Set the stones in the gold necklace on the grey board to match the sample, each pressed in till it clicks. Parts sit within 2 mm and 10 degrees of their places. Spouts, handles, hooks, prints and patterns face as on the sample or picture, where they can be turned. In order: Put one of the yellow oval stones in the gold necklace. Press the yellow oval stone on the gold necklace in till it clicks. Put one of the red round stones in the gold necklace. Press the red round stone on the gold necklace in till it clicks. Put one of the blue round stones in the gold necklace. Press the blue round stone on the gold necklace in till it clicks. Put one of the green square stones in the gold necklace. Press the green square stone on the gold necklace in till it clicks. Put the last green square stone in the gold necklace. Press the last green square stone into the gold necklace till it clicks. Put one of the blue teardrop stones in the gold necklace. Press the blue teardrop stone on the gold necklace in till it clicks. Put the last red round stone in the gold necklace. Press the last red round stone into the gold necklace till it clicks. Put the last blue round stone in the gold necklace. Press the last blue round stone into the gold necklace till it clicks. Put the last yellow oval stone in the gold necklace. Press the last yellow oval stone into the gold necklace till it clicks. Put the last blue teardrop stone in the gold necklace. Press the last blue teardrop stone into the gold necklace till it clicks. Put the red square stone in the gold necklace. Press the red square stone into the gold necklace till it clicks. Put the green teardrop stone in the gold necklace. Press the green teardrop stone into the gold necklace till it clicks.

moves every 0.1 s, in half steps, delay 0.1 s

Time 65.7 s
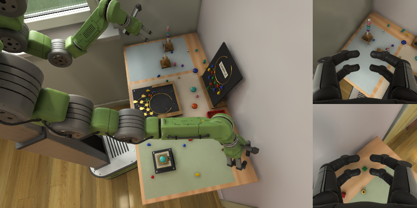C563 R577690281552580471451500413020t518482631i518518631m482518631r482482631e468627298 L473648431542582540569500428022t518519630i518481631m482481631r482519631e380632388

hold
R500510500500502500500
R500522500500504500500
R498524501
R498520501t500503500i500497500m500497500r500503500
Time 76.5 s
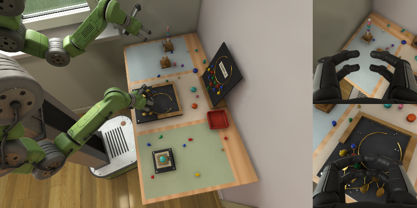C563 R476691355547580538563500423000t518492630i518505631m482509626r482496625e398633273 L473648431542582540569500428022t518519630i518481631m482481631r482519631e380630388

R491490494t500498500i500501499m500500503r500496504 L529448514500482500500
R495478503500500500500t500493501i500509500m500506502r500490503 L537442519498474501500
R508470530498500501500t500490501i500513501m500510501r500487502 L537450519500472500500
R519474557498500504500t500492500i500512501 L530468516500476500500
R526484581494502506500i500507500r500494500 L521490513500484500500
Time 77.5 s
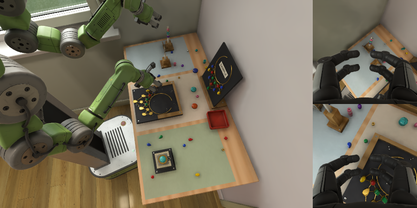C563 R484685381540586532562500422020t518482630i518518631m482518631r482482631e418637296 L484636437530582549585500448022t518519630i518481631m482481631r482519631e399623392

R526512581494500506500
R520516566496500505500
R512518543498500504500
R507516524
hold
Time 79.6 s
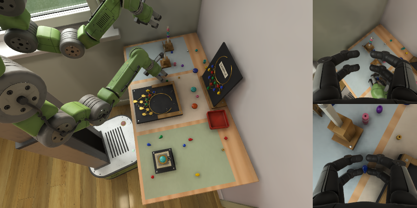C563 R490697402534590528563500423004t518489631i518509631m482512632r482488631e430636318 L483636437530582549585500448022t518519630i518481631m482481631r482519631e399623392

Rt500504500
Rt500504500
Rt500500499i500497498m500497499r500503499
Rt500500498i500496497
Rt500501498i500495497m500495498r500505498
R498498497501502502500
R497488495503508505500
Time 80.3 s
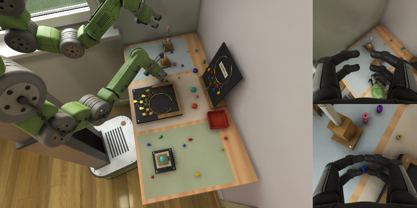C563 R490697402534590528563500423000t518492630i518505631m482512631r482488630e430636318 L483636437530582549585500448022t518519630i518481631m482481631r482519631e399623392

R494476492508518509500
R488470486514538517500
R484474480519556528500
R482478476522570536500
R482480473521578539500
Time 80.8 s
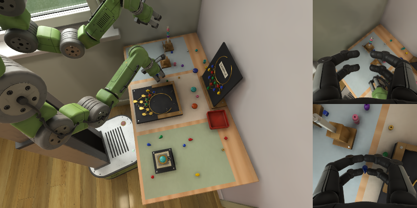C563 R488692399529591528540515410000t518492630i518505631m482512631r482488631e429636315 L483636437530582549585500448022t518519630i518481631m482481631r482519631e399623392

R482486473518582541500
R481488475516584542500
R481488475515584540500i500497498
R481490475512584540500
R481492475510586539500
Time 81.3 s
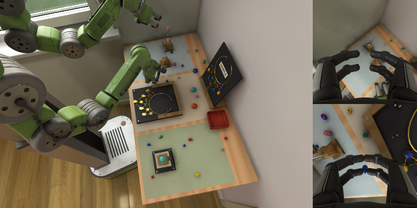C563 R483689392515595527461531413000t518492630i518505631m482512631r482488631e429636312 L483636437530582549585500448022t518519630i518481631m482481631r482519631e399623392

R481492475507586539500t500501499r500504498
R481494475503584541500
R481494475501584540500
R481494475498586540500
R482496473495586539500
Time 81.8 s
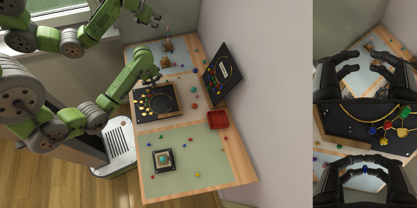C563 R478687386501596526405509471000t518492630i518505630m482512631r482488631e429637310 L483636437530582549585500448022t518519630i518481631m482481631r482519631e399623392

R481496475492586539500
R481496475490586538500
R481498475488584537500i500498498
R483498475487584538500
R482500476482586538500
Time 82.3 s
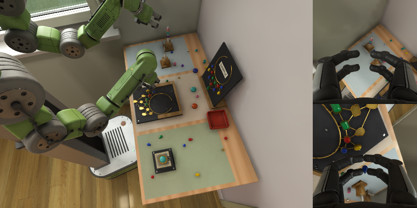C563 R472686379487596524415476547000t518492630i518505630m482512631r482488631e429637308 L483636437530582549585500448022t518519630i518481631m482481631r482519631e399623392

R482498476480584538500i500498499
R481500475476584536500
R482502473474584537500
R482504473473582535500
R482506473472578533500
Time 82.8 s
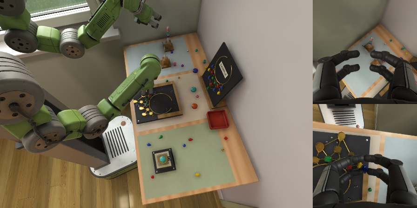C563 R467686372472594522484473595000t518492630i518505630m482512631r482488631e429638307 L483636437530582549585500448022t518519630i518481631m482481631r482519631e399623392

R483508478474568529500
R485510481475556524500
R490512485482538517500
R493512490489522509500
R494508494496510505500
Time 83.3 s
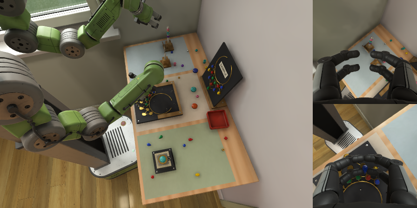C563 R464688367462590520542497591000t518492630i518505630m482512631r482488631e428639305 L483636437530582549585500448022t518519630i518481631m482481631r482519631e399623392

hold
hold
hold
R500502500500490500500
R500504500500480500500
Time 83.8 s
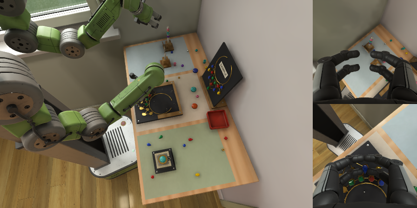C563 R463690366461590520545500589000t518492630i518505630m482512631r482488631e428640305 L483636437530582549585500448022t518519630i518481631m482481631r482519631e399623392

R500506500499478498500
R499506498499482498500
R499508498500490500500
R499510498
R499510498t500499500i500501500m500497499r500503499
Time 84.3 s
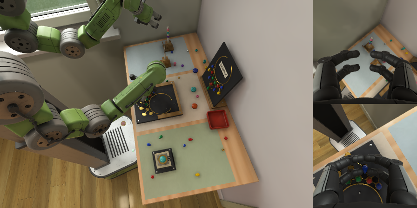C563 R463692366458590514532500595000t518492630i518505630m482512631r482488631e431639308 L483636437530582549585500448022t518519630i518481631m482481631r482519631e399623392

R499506498t500495500i500507500m500501499r500499499
Rt500492501i500511501m500503500r500497500
Rm500504500
Ri500506500m500504501
R499500498t500499500i500502500m500504501
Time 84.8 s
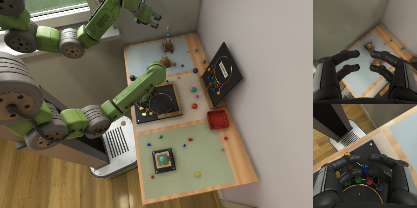C563 R463693366459590514532500595014t518484631i518515631m482513630r482486631e431639307 L483636437530582549585500448022t518519630i518481631m482481631r482519631e399623392

R499494498t500501500m500504502
R499488498t500501500
R497486499m500501501
R497488499m500499500
Rm500499499
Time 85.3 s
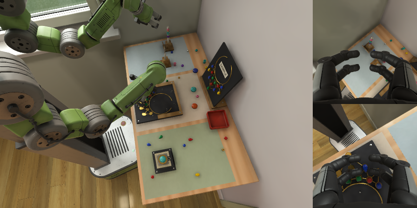C563 R463691366458590514532500595015t518485631i518516631m482517631r482485631e430639307 L483636437530582549585500448022t518519630i518481631m482481631r482519631e399623392

Rm500499499
hold
hold
R493498500502500506500t500505500i500495500m500495500r500505500
R488498503503500512500
R492498503506500516500i500495500m500495500r500505500
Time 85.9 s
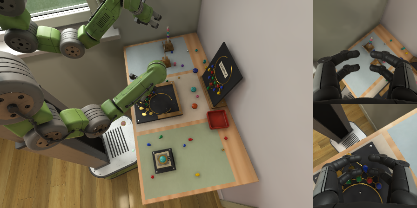C563 R462690366456588515532500595010t518487631i518514631m482514631r482487631e431638308 L483636437530582549585500448022t518519630i518481631m482481631r482519631e399623392

R497500499506500516500t500504500i500495500m500495500r500505500
R499504498i500495500m500495500r500505500
R497508499502500503500t500504500i500495500m500495500r500505500
R496512498t500504500i500495500m500495500
R495518496t500501499i500497498m500497499r500503499
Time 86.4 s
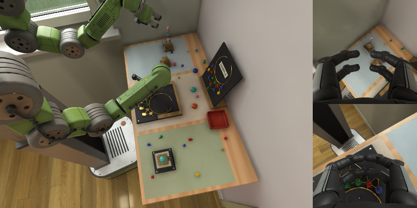C563 R462690367448584518532500595000t518493631i518507631m482507630r482494630e433638309 L483636437530582549585500448022t518519630i518481631m482481631r482519631e399623392

R495524496t500502497i500495496m500495498r500505498
R495528496t500502498i500496497m500497499r500504499
R494528494
R496526493r500503502
Rm500498502
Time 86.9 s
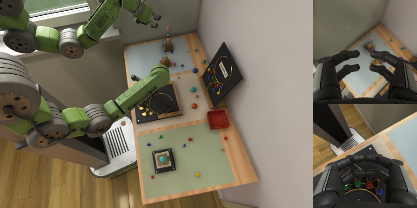C563 R461691367450585518532499595000t518493630i518506630m482506627r482494626e433639308 L483636437530582549585500448022t518519630i518481631m482481631r482519631e399623392

hold
hold
R497508495t500501499r500502502
R498490494498500504500i500497499m500499502r500502503
R503480493498504497500t500498499i500501499m500502502r500497502
R510474493494510484500t500493500i500507500m500508501r500491501
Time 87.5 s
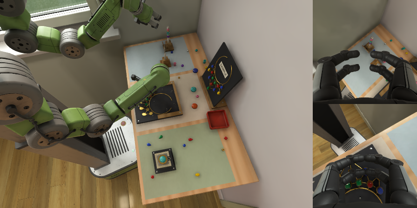C563 R462690366450585517533500595000t518493630i518506630m482507630r482494630e432639308 L484636437530582549585500448022t518519630i518481631m482481631r482519631e399623392

R528476484488514467500t500490501i500512500m500511501r500488501
R548482475480516453500t500492501r500489501
R571486466478506445500r500494500
R589488457479490447500r500498500
R592488443484466458500
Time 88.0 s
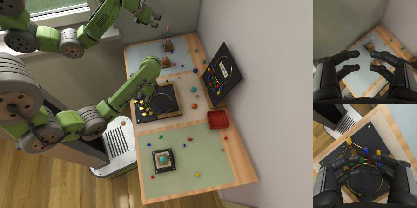C563 R475686360485599507540499592018t518483631i518517630m482518631r482482630e428638305 L483636437530582549585500448022t518519630i518481631m482481631r482519631e399623392

R587488429489446469500
R576490415494436480500m500499500e495486482 Le500502500
R566490405498432487500r500501500
R555490398501434490500
R546492392500440493500
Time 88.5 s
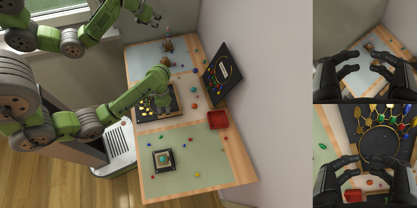C563 R497683339506600501491499600019t518482631i518518630m482518631r482482630e427635302 L483636437530582549585500448022t518519630i518481631m482481631r482519631e399623392

R535494387499446496500
R526494384499448498500
R514494385497452502500
R504494384495456503500
R493494382493458507500
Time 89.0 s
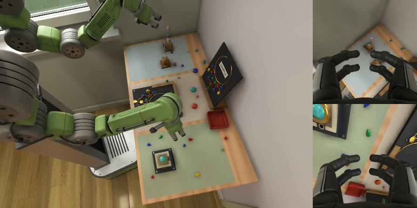C563 R504681310506600505447499585019t518482631i518518630m482517631r482483630e425633298 L484636437530582549585500448022t518519630i518481631m482481631r482519631e399623392

R482494384491458508500
R475496387488456511500
R467498390483456514500
R459500395477454516500
R449504406471456517500
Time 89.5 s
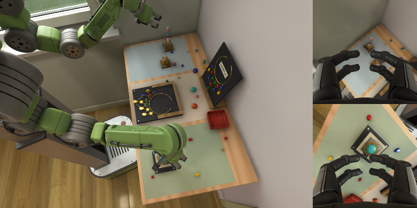C563 R499680280497600495419500558019t518482631i518518630m482517631r482483630e426629296 L483636437530582549585500448022t518519630i518481631m482481631r482519631e399623392

R436516423462468523500
R428524440455484523500
R431532458455500523500
R441534470458510521500
R462532482471512515500e498502501 Le500502500
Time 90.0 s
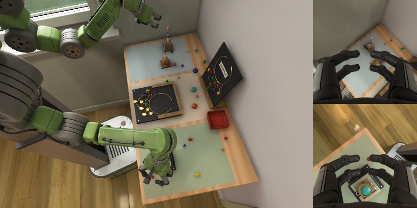C563 R482685262481590461410500544019t518482631i518518630m482517631r482483630e418628297 L483636437530582549585500448022t518519630i518481631m482481631r482519631e399623392

R478526493484508508500
R491514497493504504500
hold
hold
hold
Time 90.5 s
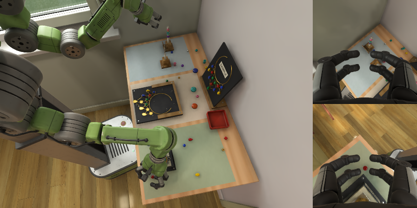C563 R478690260473584453413500549019t518482631i518518630m482517631r482483630e419629297 L484636437530582549585500448022t518519630i518481631m482481631r482519631e399623392

hold
R498514501
R499526503
R498528501
R500520500t500503500i500497500m500497500r500502500
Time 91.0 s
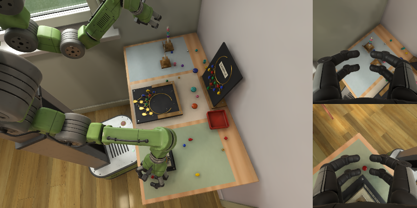C563 R478693260473584453413500548019t518482631i518518630m482517631r482483630e419630297 L483636437530582549585500448022t518519630i518481631m482481631r482519631e399623392

R497516499t500505500i500495500m500495500r500505500
R497510499m500495500
R497506499t500504500i500495500m500495500r500505500
Rt500503500i500495500m500495500r500505500
Rt500503500i500495500m500495500r500505500
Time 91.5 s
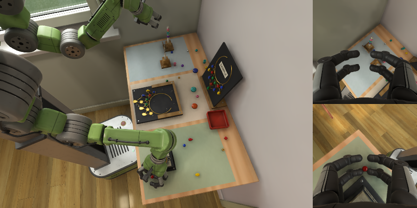C563 R478696260473584453413500548008t518488631i518512630m482512631r482488630e419631297 L483636437530582549585500448022t518519630i518481631m482481631r482519631e399623392

Rt500504500i500495500m500500499r500499500
Rt500504499i500495500m500500499r500500499
Rt500504499i500495500
Rt500499500i500499500m500499500r500501500
Rt500503497i500495496m500493497r500507497 L497498499
Rt500501499i500498498m500496499r500504499
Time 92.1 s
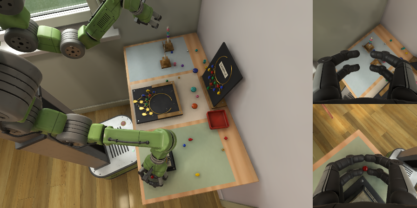C563 R478697260474584453413500548000t518492631i518506631m482512630r482488630e419631297 L484636437530582549585500448022t518519630i518481631m482481631r482519631e399623392

Rt500506496i500491494m500489494r500511494
R498498501t500502499i500496498m500493497r500506497
R502482503t500500499i500499499m500496498r500503498
R512460507497498499500
R534440518494488502500
R554432534492478506500
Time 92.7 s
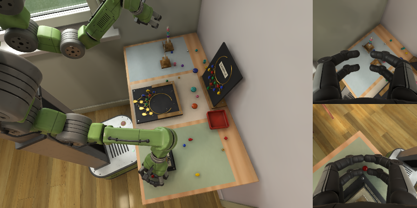C563 R480693261474584452412500548000t518492630i518505630m482512631r482488631e420630297 L484636437530582549585500448022t518519630i518481631m482481631r482519631e399623392

R573436547489466505500t500501500
R582444558488456503500
R583454567485446503500
R581460574485440503500
R574468578486434500500
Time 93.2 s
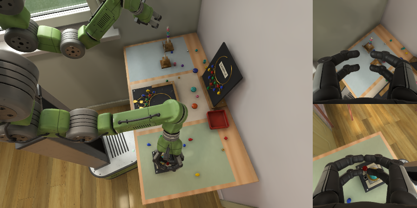C563 R499677274490577437401500516000t518492630i518505629m482512631r482488630e430625299 L484636437530582549585500448022t518519630i518481631m482481631r482519631e399623392

R566472581486430497500
R550480582491426497500
R536484582493424497500
R522490579495424496500
R510494580499424496500
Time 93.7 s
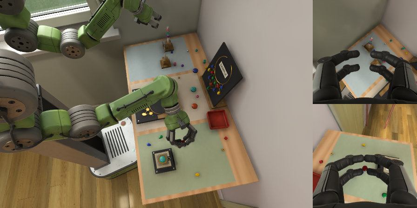C563 R517670295533569436411499454000t518492630i518505630m482512631r482488630e427626301 L483636437530582549585500448022t518519630i518481631m482481631r482519631e399623392

R496498577502424499500
R482502577503424501500
R466506576505424504500
R454508574506426508500
R438512573505426511500e437496453
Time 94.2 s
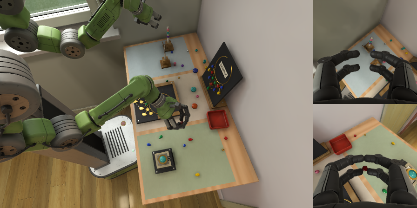C563 R516670317566570471460499408000t518492630i518506630m482512631r482488630e411627292 L483636437530582549585500448022t518519630i518481631m482481631r482519631e399623392

R427516571503426512500
R414522565503430515500
R406526561501434516500
R400534552498442516500
R401540547497450514500
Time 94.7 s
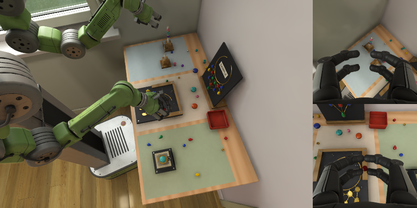C563 R496675337561578514523499403000t518492630i518506630m482512631r482488630e397624281 L483636437530582549585500448022t518519630i518481631m482481631r482519631e400624392

R415546535497462514500
R432548524498474511500
R457542512
R479532505499496503500
R491518501
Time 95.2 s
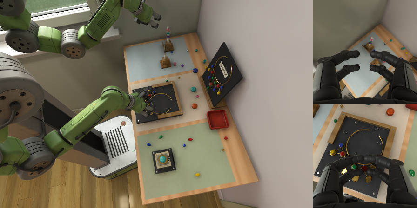C563 R477687346548584527551499414000t518492630i518506630m482512631r482488630e396623272 L483636437530582549585500448022t518519630i518481631m482481631r482519631e400624392

hold
hold
hold
hold
R497506499
R497512499500498500500
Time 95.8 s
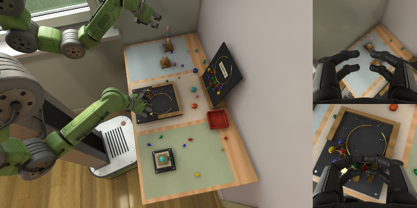C563 R476689346547584528551500414000t518492630i518506630m482512631r482488630e396623272 L483636437530582549585500448022t518519630i518481631m482481631r482519631e400624392

R497514499e497514499 Le500498500
R498512501e497516499 Le500496500
R498508501t500499500i500501500m500498499r500502499
R500504500t500495501i500506501m500501500r500499500
Rt500493501i500509501m500503500r500497500
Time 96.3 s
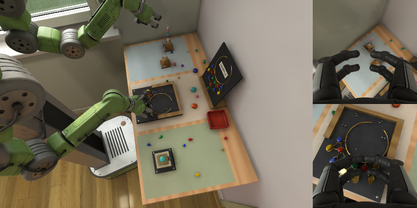C563 R476692346547584528552500414000t518491630i518506630m482512631r482488630e396626272 L483636437530582549585500448022t518519630i518481631m482481631r482519631e399623392

Ri500508501m500504500
R497500499t500497500m500503500
R497498499
R497492499
R500486500
